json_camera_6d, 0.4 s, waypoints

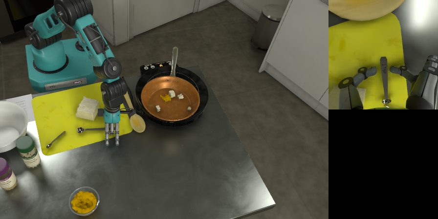R -221 79 1325, -17 68 71, 19 73 -66, 24, tips 0 -20 107, 19 86 109, 0 18 109, -19 82 112. Camera 2001, 9 -62 -78
{"arm": {"position": [-0.221, 0.079, 1.325], "rotation": [0.968, -0.020, 0.252, 0.186, 0.732, -0.656], "gripper": 0.024, "thumb": [0.000, -0.020, 0.107], "index": [0.019, 0.086, 0.109], "middle": [0.000, 0.018, 0.109], "ring": [-0.019, 0.082, 0.112]}}

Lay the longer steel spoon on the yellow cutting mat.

{"arm": {"position": [-0.221, 0.080, 1.325], "rotation": [0.968, -0.019, 0.252, 0.185, 0.731, -0.657], "gripper": 0.016, "thumb": [0.000, -0.015, 0.108], "index": [0.019, 0.086, 0.109], "middle": [0.000, 0.013, 0.109], "ring": [-0.019, 0.086, 0.108]}}
